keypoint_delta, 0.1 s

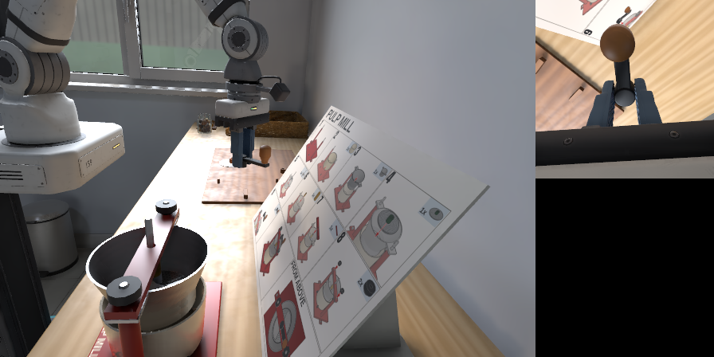R -41 191 601, 0 100 1, -58 1 -82, 21. Base. Camera 1202, 2 36 93, 100 -6 0

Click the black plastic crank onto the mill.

R487485450489501479509500517 B500500500
